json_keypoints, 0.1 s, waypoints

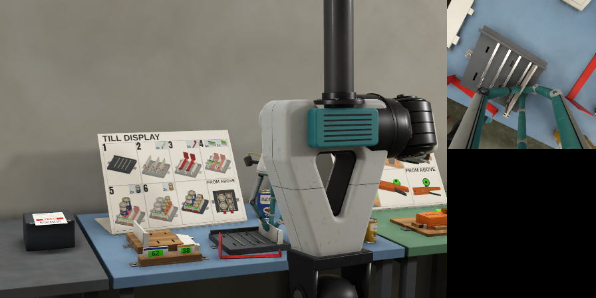R 502 -174 863, 1 1 -100, -10 -99 -1, 0, tips 0 -7 198, 3 4 198, -3 4 199. Base. Camera -892 672 1298, 89 -44 -14, -45 -89 2
{"arm": {"points": [501.8, -174.6, 983.4, 503.5, -163.7, 863.4, 501.5, -183.5, 863.3], "thumb": [0.0, -7.1, 197.9], "index": [3.5, 3.7, 198.4], "middle": [-3.4, 3.7, 198.6]}, "base": [0.0, 0.0, 0.000]}

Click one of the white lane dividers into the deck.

{"arm": {"points": [501.9, -174.3, 984.7, 505.9, -141.5, 865.0, 499.4, -205.3, 864.5], "thumb": [0.0, 20.2, 185.5], "index": [-28.9, -16.8, 178.6], "middle": [29.2, -16.8, 178.7]}, "base": [0.2, 0.2, 0.000]}
